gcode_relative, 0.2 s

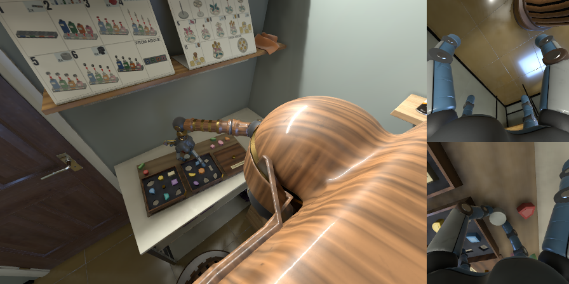R 651 -399 34, 0 0 -100, 13 -99 0, 37, tips 0 -29 179, 145 0 159, 0 28 179, -145 0 158. L 89 613 264, 0 0 -100, 0 -100 0, 195, tips 0 110 179, 110 0 179, 0 -110 179, -110 0 179. Base. Head -47 47. Camera 90 -58 855, 46 -50 -73, -73 -68 0

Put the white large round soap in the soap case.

T1 G91 G1 X0.0 Y0.0 Z0.0 A0.0 B0.0 C0.0 S34.2
T1 M100 (index) -1.4 0.0 1.6
T1 M100 (ring) 1.1 0.0 1.1
